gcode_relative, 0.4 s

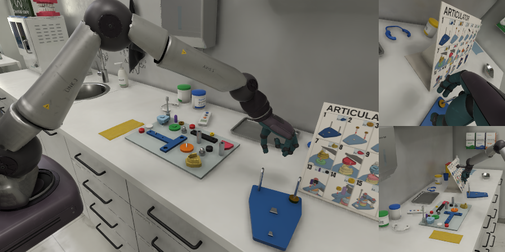R 609 -399 148, 4 -1 -100, 49 -87 3, 40, tips 15 20 125, 24 75 125, 6 74 125, -10 40 66, -22 39 60. Base. Camera -7 -563 549, 68 56 -48, 63 -78 -1

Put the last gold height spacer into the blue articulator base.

G91 G1 X30.2 Y106.5 Z-3.5 A-0.3 B-0.1 C3.8 S39.8
